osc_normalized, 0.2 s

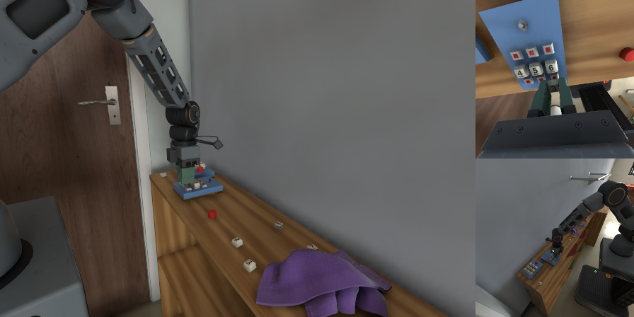R 486 209 64, 0 0 -100, -14 -99 0, 17. Base. Camera 164 -386 318, 63 72 -28, 75 -66 2

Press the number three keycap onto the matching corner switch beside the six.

[-0.004, -0.003, -0.051, 0.012, -0.006, 0.001, 0.99, 0.000, 0.000, 0.000]
